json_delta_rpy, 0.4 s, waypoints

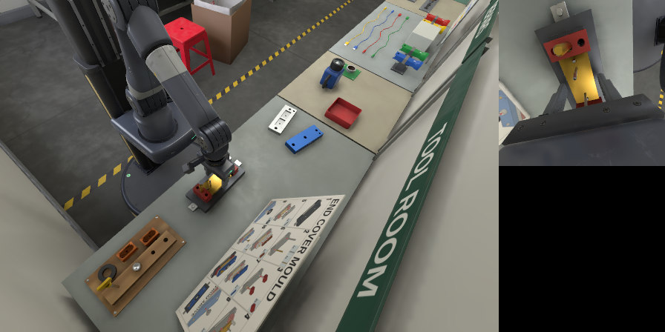R 449 -57 44, 0 0 -100, -100 1 0, 60. Base. Camera 711 -314 721, -26 46 -85, 78 62 9

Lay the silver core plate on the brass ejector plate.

{"arm": {"position": {"x": 0.8, "y": 67.9, "z": 42.4}, "rotation": {"roll": -0.1, "pitch": -0.1, "yaw": 0.0}, "grip": 0.68}, "base": {"forward": 0.0, "left": -0.2, "turn_left": 0.0}}
